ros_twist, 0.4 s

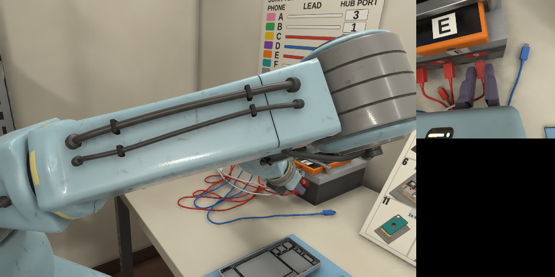R 580 -311 861, 61 -43 -67, -58 -81 0, 15. Base. Camera -95 -330 1213, 88 33 -34, 37 -93 3

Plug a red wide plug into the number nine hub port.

twist: {linear: {x: 0.022, y: -0.015, z: 0.000}, angular: {x: 0.00, y: 0.00, z: 0.00}}
gripper: {position: 0.009}
cmd_vel: {linear: {x: 0.000, y: 0.000}, angular: {z: 0.000}}
